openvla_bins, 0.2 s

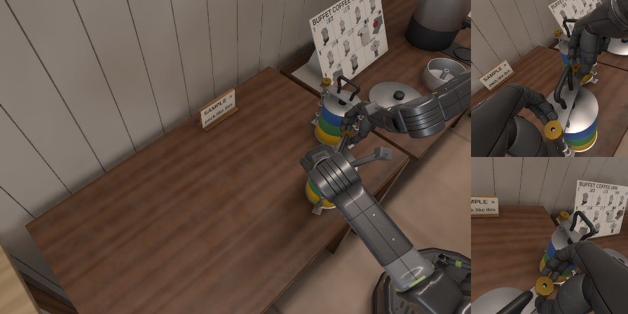R 297 -60 897, -33 56 76, -4 -81 58, 28, tips 16 25 124, 24 68 126, 7 67 125, -10 43 56, -22 42 51. L 229 41 821, 34 48 81, 25 78 -57, 27, tips 15 -24 125, 24 -66 126, 6 -67 126, -10 -43 56, -21 -41 51. Base. Camera 883, -1 -59 -81

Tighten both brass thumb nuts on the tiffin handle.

127 127 129 126 90 76 104 128 125 128 128 132 128 128 133 128 128 127 131 128 127 130 128 129 128 125 91 77 106 128 132 128 128 123 128 128 124 127 128 129 131 128 129 130 128 128 128
